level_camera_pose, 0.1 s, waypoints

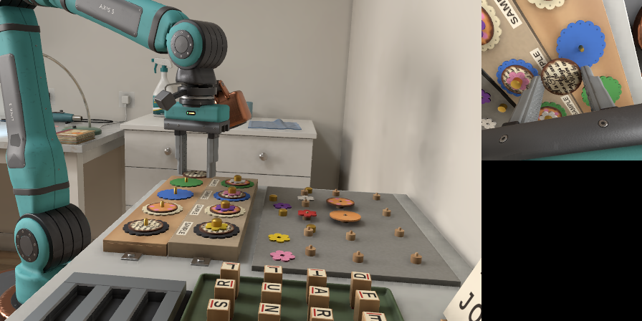R -76 197 847, 1 100 0, -93 1 36, 49. Camera 264, 1 21 98, 100 -3 0
R481549462501600500407501536049

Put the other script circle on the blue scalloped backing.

R472553460500600500407500536046
